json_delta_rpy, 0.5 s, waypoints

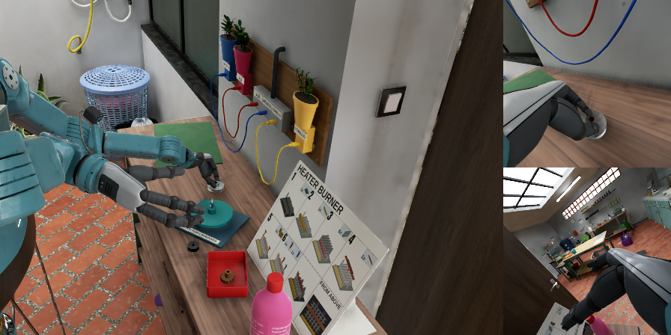R 508 -108 449, 92 30 -25, 31 -95 -3, 96, tips 15 -12 123, 21 106 124, 4 106 125. L 548 529 28, 48 -15 -87, -30 -95 0, 7, tips 15 -29 124, 15 -60 125, 7 -43 71. Base. Camera 559 -697 877, 7 84 -54, 100 -6 5

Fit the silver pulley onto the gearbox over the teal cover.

{"right": {"position": {"x": -0.3, "y": -0.3, "z": -0.1}, "rotation": {"roll": 0.0, "pitch": -0.1, "yaw": 0.0}}, "left": {"position": {"x": -1.1, "y": -20.0, "z": 80.0}, "rotation": {"roll": -0.1, "pitch": 0.5, "yaw": -0.7}, "grip": 0.00, "thumb": {"thumb_x": 2.0, "thumb_y": -17.0, "thumb_z": -5.0}, "index": {"index_x": 3.0, "index_y": 16.8, "index_z": -6.1}, "middle": {"middle_x": 0.0, "middle_y": -0.1, "middle_z": -4.8}}, "base": {"forward": -0.2, "left": 0.6, "turn_left": 0.0}}
